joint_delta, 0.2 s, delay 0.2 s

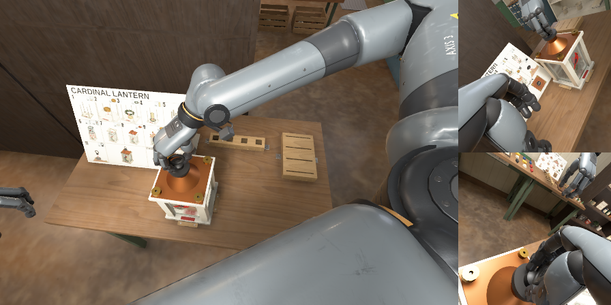R joints 83 68 -92 132 96 -33 -18, 409 -14 1126, -1 2 -100, -3 100 2, 18, tips 12 29 122, 25 62 125, 6 65 125, -13 42 57. L joints 94 124 -122 120 -47 45 104, 385 329 1168, -1 1 -100, -50 87 1, 45, tips 17 -16 123, 26 -77 125, 6 -77 125, -13 -40 66. Torso joints 854. Base. Head -23 57. Camera 114 -27 1595, 50 -21 -84, -39 -92 0

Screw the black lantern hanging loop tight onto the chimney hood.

R508498498503484495524510t502493500i501510500m500507500r500499503 L500501500500500500499500t500500500i501500500m500500500r500500500 B500500500
